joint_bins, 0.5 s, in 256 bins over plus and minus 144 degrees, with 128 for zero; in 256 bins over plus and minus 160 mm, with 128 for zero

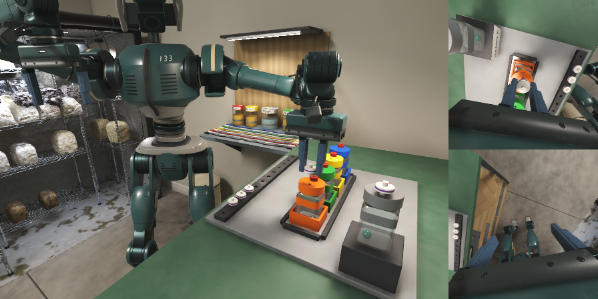R joints 114 37 -88 106 -67 100 -108, 398 -124 316, 0 0 -100, 0 -100 0, 110. L joints 57 66 -43 87 -104 105 -19, 464 453 163, 1 -1 -100, -55 -84 0, 25. Torso joints 441. Base. Camera 973 294 390, -94 -6 -34, -5 100 -3

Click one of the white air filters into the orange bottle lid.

128 128 128 128 128 128 128 255 127 128 128 128 128 126 128 36 128 128 128 128
